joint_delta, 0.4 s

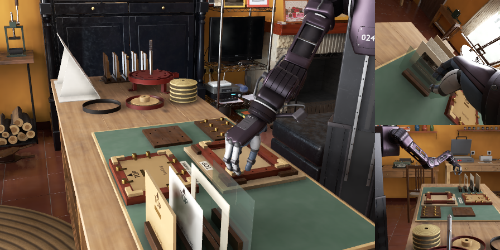R joints 41 9 -17 69 -7 -80 43, 636 -195 172, -1 -1 -100, 85 -52 0, 17, tips 13 24 105, 19 54 105, 5 54 105, -8 34 55, -18 33 50. Torso joints 851. Base. Camera 1389 79 568, -82 -45 -35, -49 87 2

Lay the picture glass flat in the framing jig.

R579470509339451544575499t500500501i500500500m500500500r500500500l500500500
